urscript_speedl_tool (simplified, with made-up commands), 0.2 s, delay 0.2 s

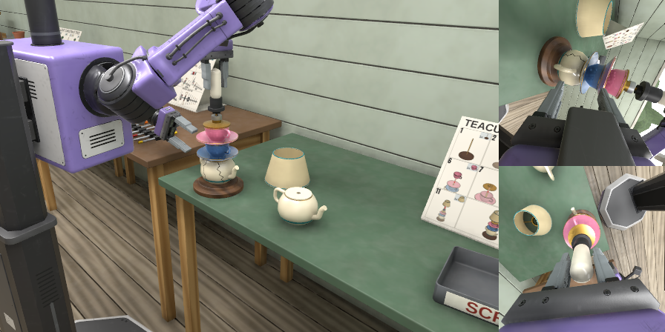R -97 264 1207, 0 100 0, -85 0 -52, 42. L -190 454 1263, 78 40 -48, 34 -92 -21, 66. Base. Camera 594, 0 40 92, 100 0 0

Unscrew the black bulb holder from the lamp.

right: speedl(in_tool([0.005, 0.003, 0.004, 0.01, 0.00, 2.27]), a=5)
right: rq_move(141)
left: speedl(in_tool([0.000, 0.000, 0.000, 0.00, 0.00, 0.00]), a=5)
left: rq_move(76)
set_base([0.000, 0.000, 0.00])
